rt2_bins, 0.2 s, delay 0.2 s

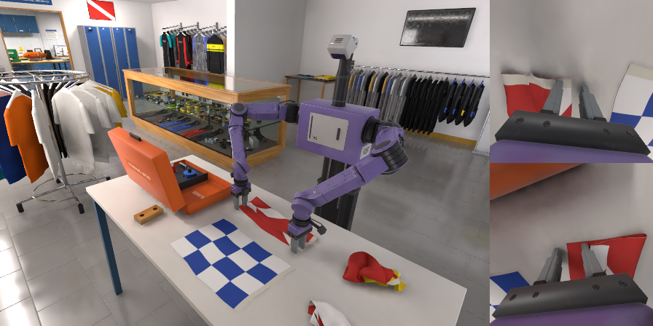R 472 -226 14, 0 0 -100, -99 11 0, 39. L 518 152 14, 0 0 -100, 99 -11 0, 33. Base. Camera 1297 604 776, -65 -64 -41, -71 71 2

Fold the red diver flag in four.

0 125 129 128 128 127 128 103 124 129 128 128 128 128 103 128 128 128
